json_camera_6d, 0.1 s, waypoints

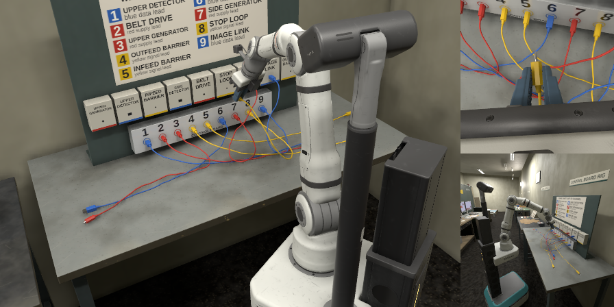R 29 -195 1609, -30 55 78, 74 -39 55, 13. Base. Camera 936, -6 -84 -54
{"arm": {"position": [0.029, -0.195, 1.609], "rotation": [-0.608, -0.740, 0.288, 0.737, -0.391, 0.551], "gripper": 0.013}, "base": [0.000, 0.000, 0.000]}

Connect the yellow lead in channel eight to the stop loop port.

{"arm": {"position": [0.027, -0.207, 1.634], "rotation": [-0.544, -0.774, 0.323, 0.798, -0.360, 0.482], "gripper": 0.000}, "base": [0.000, 0.000, 0.000]}
